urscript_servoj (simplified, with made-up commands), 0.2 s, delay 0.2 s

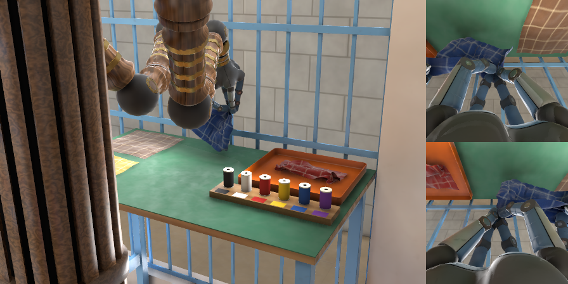R joints -36 31 13 84 -15 -93 -26, 774 58 173, 38 1 -93, 64 72 27, 0, tips 0 -8 183, 18 0 168, 3 4 181, -10 0 184. L joints -47 36 66 99 -25 -91 -70, 772 232 173, 38 1 -92, -66 70 -27, 0, tips 0 7 180, 19 4 171, 8 -12 180, -5 -5 181. Torso joints 515. Base. Camera -643 -751 618, 80 50 -33, 52 -85 -2
right: servoj([-0.6230, 0.5328, 0.2215, 1.4682, -0.2592, -1.6181, -0.4492])
right: rq_move(255)
right: set_thumb([0.000, -0.008, 0.183])
right: set_index([0.018, 0.000, 0.168])
right: set_middle([0.003, 0.004, 0.181])
right: set_ring([-0.010, 0.000, 0.184])
left: servoj([-0.8198, 0.6277, 1.1441, 1.7194, -0.4360, -1.5827, -1.2238])
left: rq_move(255)
left: set_thumb([0.000, 0.007, 0.180])
left: set_index([0.019, 0.004, 0.171])
left: set_middle([0.008, -0.012, 0.180])
left: set_ring([-0.005, -0.005, 0.181])
set_torso([0.515])
set_base([0.000, 0.000, 0.0000])

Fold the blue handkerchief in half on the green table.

right: servoj([-0.5987, 0.5919, 0.2137, 1.4266, -0.2721, -1.6066, -0.4677])
right: set_thumb([0.000, 0.027, 0.161])
right: set_index([0.011, 0.000, 0.165])
right: set_middle([0.000, -0.038, 0.150])
right: set_ring([0.037, 0.000, 0.150])
left: servoj([-0.7687, 0.6924, 1.1107, 1.6797, -0.4681, -1.5665, -1.2431])
left: set_thumb([0.000, -0.022, 0.160])
left: set_index([0.001, 0.000, 0.161])
left: set_middle([0.000, 0.027, 0.150])
left: set_ring([0.038, 0.000, 0.151])
set_base([0.000, 0.000, 0.0001])
